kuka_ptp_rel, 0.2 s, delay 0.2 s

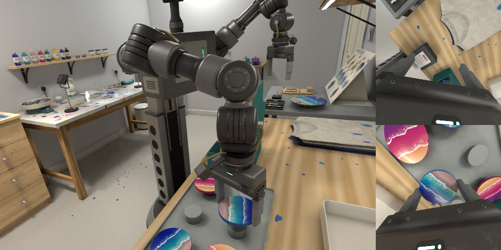R joints 99 28 -126 57 -67 24 -147, 649 -382 78, 0 0 -100, -100 3 0, 88. L joints 138 28 -126 123 -59 29 -116, 440 220 270, 0 0 -100, 90 -43 0, 110. Torso joints 724. Base. Camera 879 -711 449, -70 61 -37, 68 73 -8

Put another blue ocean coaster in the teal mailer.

R: PTP_REL {A1 2.98, A2 2.38, A3 0.68, A4 11.45, A5 -0.05, A6 -2.63, A7 0.58}
R: GRIP(81.0)
L: PTP_REL {A1 0.01, A2 0.08, A3 -0.07, A4 -0.11, A5 -0.03, A6 0.06, A7 -0.19}
